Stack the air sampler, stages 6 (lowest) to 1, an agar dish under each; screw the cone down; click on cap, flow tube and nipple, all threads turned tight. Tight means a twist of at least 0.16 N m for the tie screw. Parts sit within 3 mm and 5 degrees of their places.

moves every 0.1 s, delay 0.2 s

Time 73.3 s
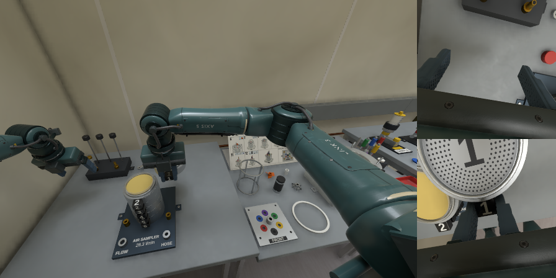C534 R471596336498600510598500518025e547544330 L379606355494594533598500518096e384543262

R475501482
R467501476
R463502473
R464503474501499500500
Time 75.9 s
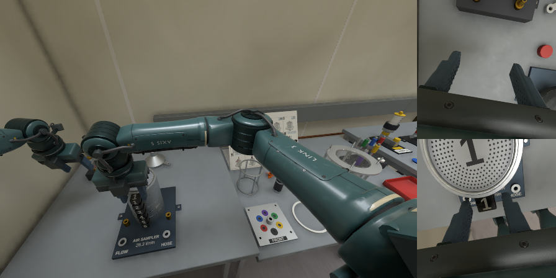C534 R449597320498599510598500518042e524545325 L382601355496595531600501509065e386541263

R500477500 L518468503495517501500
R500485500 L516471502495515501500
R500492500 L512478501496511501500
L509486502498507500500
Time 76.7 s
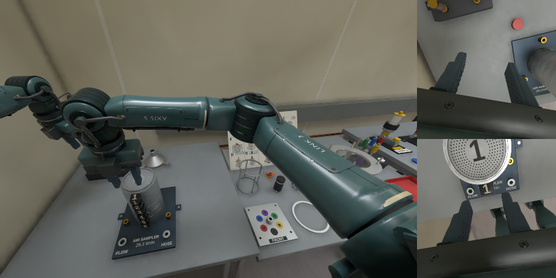C534 R449583320498599510598500518042e523537324 L394580357503598520596502473055e394532271

B502502496
B510507484
B521515467
B532522452
B539526441
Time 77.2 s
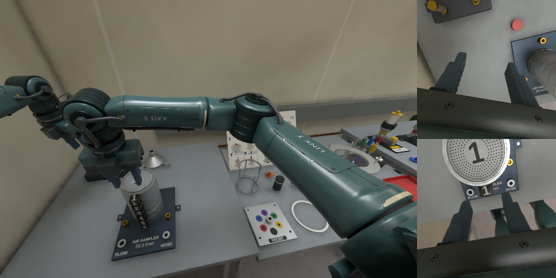C534 R449583320498599511598500518042e523537325 L393580357503598520596502473055e393532272

B542528436
B541528436
B537526442
B530521454
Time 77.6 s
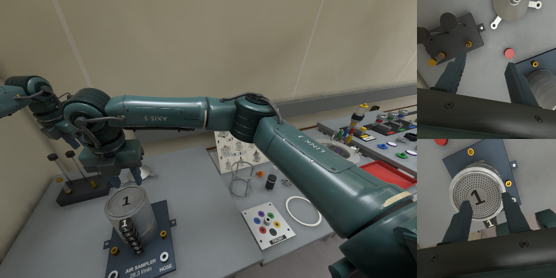C534 R449583320498599510598500518042e524537324 L394581357503598520596502473055e394532271

B521514468
L501498499 B510506485
hold
hold
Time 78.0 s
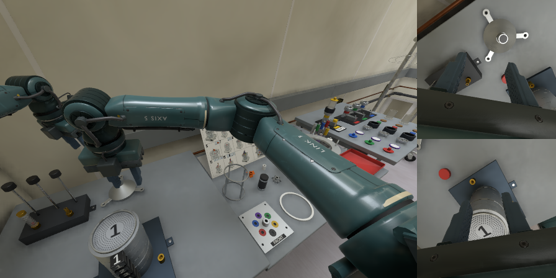C534 R449583320498599510598500518042e524537324 L394581357503598519596502473055e394532271

hold
hold
hold
hold
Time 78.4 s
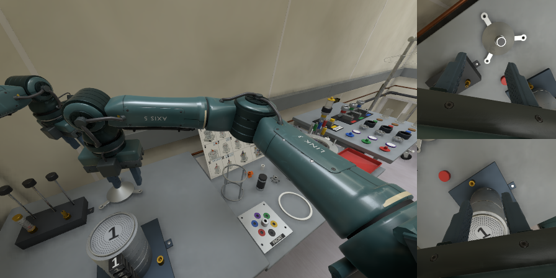C534 R449583320498599510598500518042e523537325 L394580357503598520596502473055e394532271

hold
R504502508502500500500 L502508500499502500500
R509504517503500501500 L505518501499504500500
R516507529505500501500 L509530502498507501500
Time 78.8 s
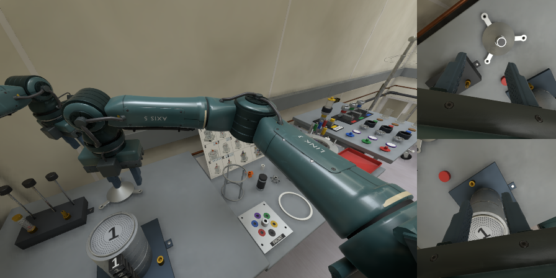C534 R449583320498599510598500518042e523537325 L394580357503598520596502473055e394532271

R521509538507500501500 L512539501497510501500
R524510544509500502500 L514545501496511500500
R525510546509500502500 L513547502496511500500
R525509545509500502500 L513546502497511501500
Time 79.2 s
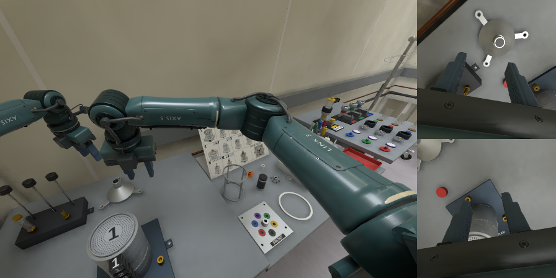C534 R455585332497598518598500518042e531538327 L397592357504599516593502463055e396538273

R523508541508500501500 L512541501498510501500
R517506530506500501500 L509530501498508500500
R511504519504500501500 L506520501498505500500
R505502509 L503510500
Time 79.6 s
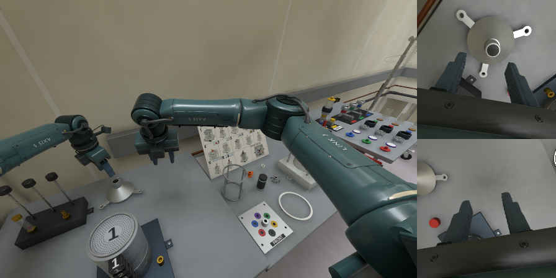C534 R467590352495595531598500518042e545540330 L403613358506599510585500448055e403549279

hold
hold
R500500500
L500500500
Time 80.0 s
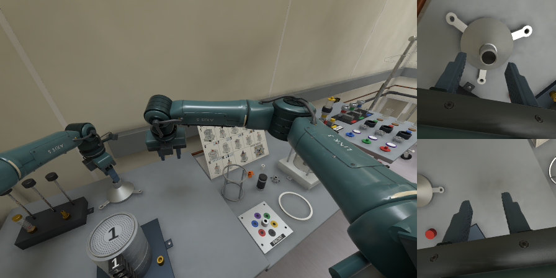C534 R469591356494594533598500518042e547540330 L404617358506600508584500445055e405551280

L501505501
L503511501
L503518501
L502522501
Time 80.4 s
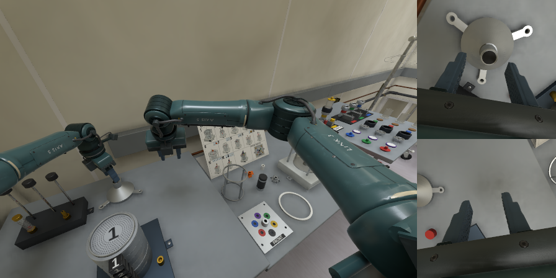C534 R469591356494594533598500518042e547540330 L404618358506600508584500445055e405551280

L501520500
L500514500
L500507500
hold
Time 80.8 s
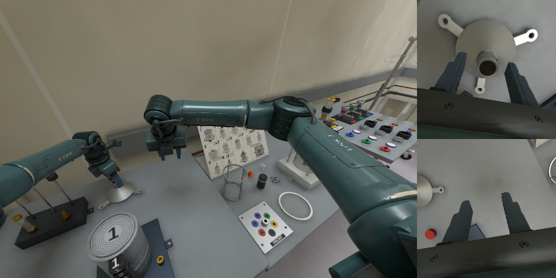C534 R469591356494594533598500518042e547540330 L405626359506600508584499445055e408556281

hold
L500500500500501500462
hold
hold
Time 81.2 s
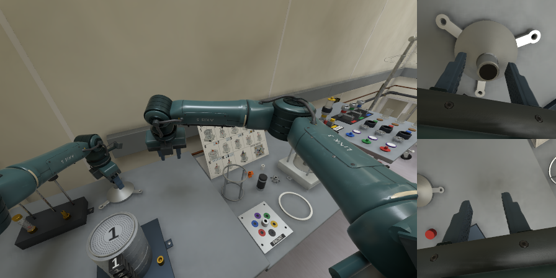C534 R469591356494594533598500518042e547540330 L405628359506600508584500445055e409557281

hold
hold
hold
L500495500
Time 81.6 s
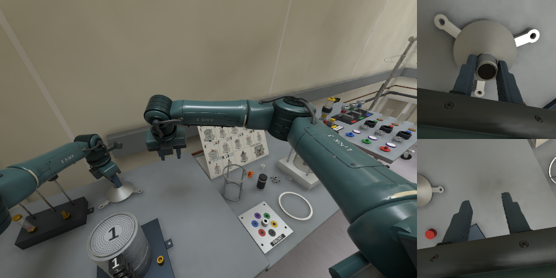C534 R469591356494594533598500518042e547540330 L405628359506600508583500444028e409557281

L500486499
L506474495
L514464486
L521458479
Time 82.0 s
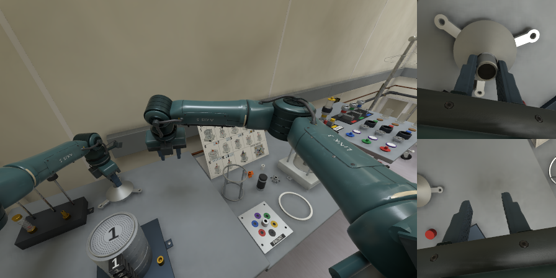C534 R469591356494594533598500518042e547540330 L405626358506600508583500444027e408555280

L524456476
L525455475
L525456475
L524457474499501500500e489472487
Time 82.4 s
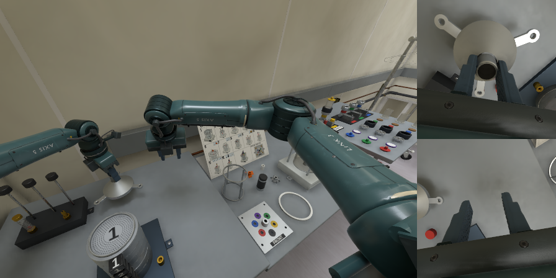C534 R469591356494594533598500518042e547540330 L413609351505599509583500444027e395545273

L523457472
L519459468
L513462462
L506469457
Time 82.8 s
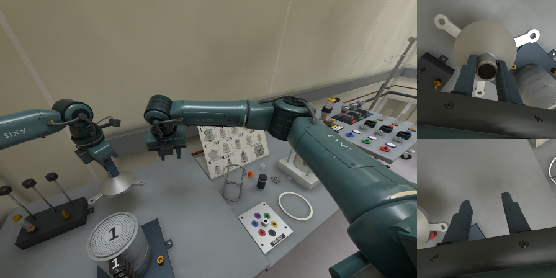C534 R469591356494594533598500518042e547540330 L423591340505600508583501444027e389533267

L498478454
L494487460499501500500
L492493471
L494497483
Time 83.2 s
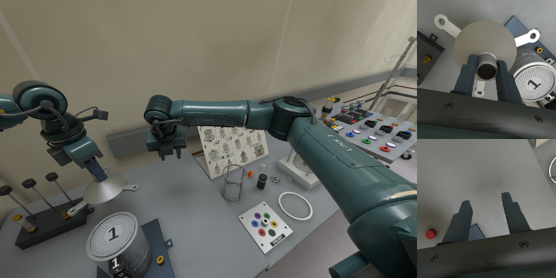C534 R469591356494594533598500518042e547540330 L426578322505599509583501444027e382527255

L498499493500500499500
hold
hold
L506500496
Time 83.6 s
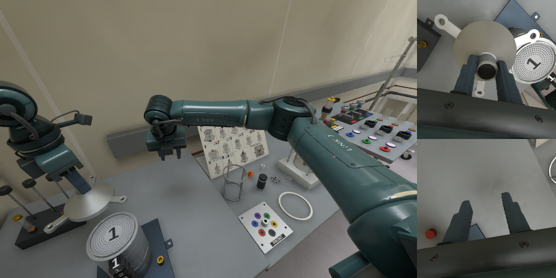C534 R469591356494594533598500518042e547540330 L424576313506600508582500443027e378527248

L513501489
L522501481
L530502475
L534502471e504492503
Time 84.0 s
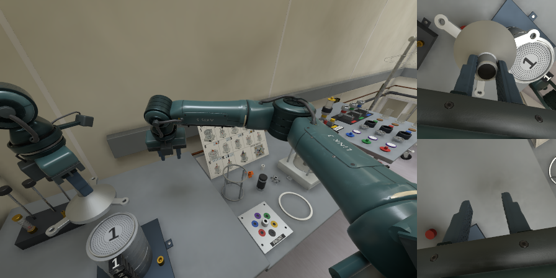C534 R469591356494594533598500518042e547540330 L427576311506599508582500443027e378527248

L533503472
L526505478
L516508486499501500500
L508508494
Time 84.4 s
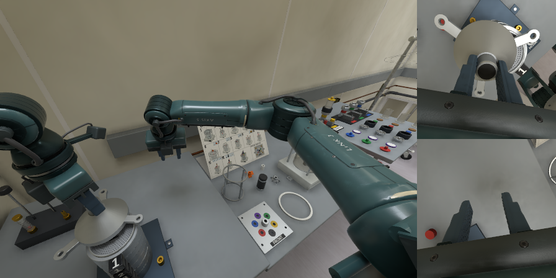C534 R469591356494594533598500518042e547540330 L441578300506599509582500443027e378525249

L502507498
L500505500
L500504500
hold
